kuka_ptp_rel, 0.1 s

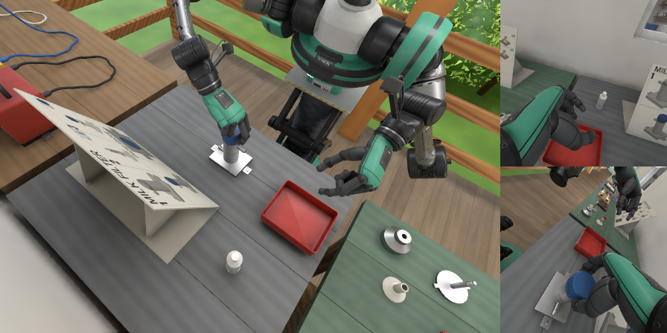R joints 114 49 -105 100 127 -58 -47, 476 -83 982, -2 1 -100, 2 100 1, 48, tips 15 16 124, 24 78 126, 6 78 125, -10 43 56, -22 42 51. L joints 34 40 -5 133 40 -90 82, 511 185 1067, 36 -60 -72, -86 -52 0, 25, tips 15 -19 124, 16 -74 125, 6 -43 74, -10 -41 66, -22 -39 60. Torso joints 229. Base. Camera 825 174 1480, -49 -26 -83, -58 81 9

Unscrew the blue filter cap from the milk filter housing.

R: PTP_REL {A1 -1.72, A2 -3.82, A3 1.62, A4 -5.54, A5 2.22, A6 -7.76, A7 -10.74}
R: GRIP(33.0)
R: SET_thumb({thumb_x -0.4, thumb_y -1.1, thumb_z 0.5})
R: SET_middle({middle_x 0.0, middle_y 1.0, middle_z 0.6})
L: PTP_REL {A1 -0.10, A2 0.01, A3 0.04, A4 0.03, A5 -0.01, A6 0.04, A7 -0.01}
L: GRIP(24.9)
